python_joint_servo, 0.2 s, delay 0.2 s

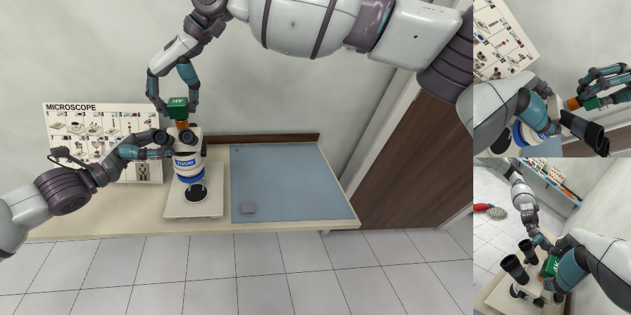R joints 128 25 -87 90 114 -64 -29, 709 120 1096, -1 -1 -100, -3 100 -1, 43, tips 22 26 153, 33 89 155, 9 90 155. L joints 59 69 -47 120 42 -1 120, 683 165 997, 16 -99 0, -98 -16 13, 74, tips 18 -20 156, 33 -111 157, 9 -118 154. Torso joints 397. Base. Head -3 43. Camera 231 -5 1353, 73 -4 -68, -5 -100 0
right.servo_j([2.239, 0.428, -1.512, 1.566, 1.998, -1.123, -0.504])
right.gripper.move(0.043)
right.move_thumb(0.022, 0.026, 0.153)
right.move_index(0.033, 0.089, 0.155)
right.move_middle(0.009, 0.090, 0.155)
left.servo_j([1.027, 1.204, -0.812, 2.103, 0.734, -0.016, 2.094])
left.gripper.move(0.074)
left.move_thumb(0.018, -0.020, 0.156)
left.move_index(0.033, -0.111, 0.157)
left.move_middle(0.009, -0.118, 0.154)
torso.move(0.397)
base.move(0.000, 0.000, 0.000)
head.move(-0.053, 0.746)

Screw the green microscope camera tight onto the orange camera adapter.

right.servo_j([2.407, 0.480, -1.705, 1.772, 1.632, -0.910, 0.347])
right.gripper.move(0.028)
right.move_thumb(0.022, 0.038, 0.151)
right.move_index(0.033, 0.081, 0.154)
right.move_middle(0.009, 0.082, 0.153)
left.servo_j([1.015, 1.198, -0.795, 2.102, 0.731, -0.025, 2.094])
left.gripper.move(0.059)
left.move_thumb(0.020, -0.036, 0.155)
left.move_index(0.032, -0.100, 0.158)
head.move(-0.050, 0.747)
